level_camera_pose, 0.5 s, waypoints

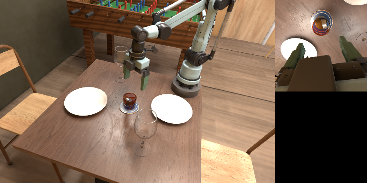R 25 462 617, 0 100 0, -71 0 70, 94. Camera 614, 5 64 76, 100 -8 0
R506616404500600500429500570094

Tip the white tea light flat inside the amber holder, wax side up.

R501632403500600500425500566018
